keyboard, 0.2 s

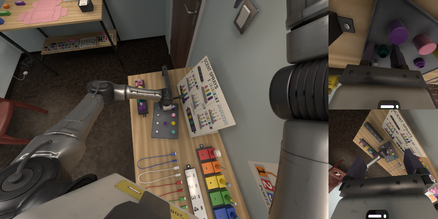R 153 159 402, 0 97 24, 91 10 -40, 94. L 13 732 297, 0 100 0, 18 0 -98, 42. Base. Head 24 69. Camera 750, 0 93 36, 100 0 0

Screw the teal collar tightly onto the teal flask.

L> x40
